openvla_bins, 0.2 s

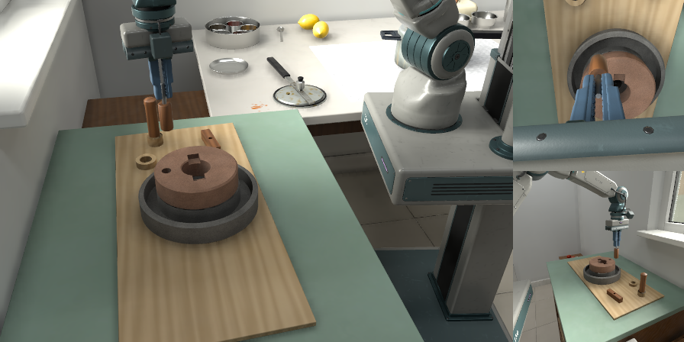R -166 -143 902, 0 83 56, 94 -20 29, 7. Camera 602, 0 -83 -56

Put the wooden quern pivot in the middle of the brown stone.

151 130 99 128 128 128 0
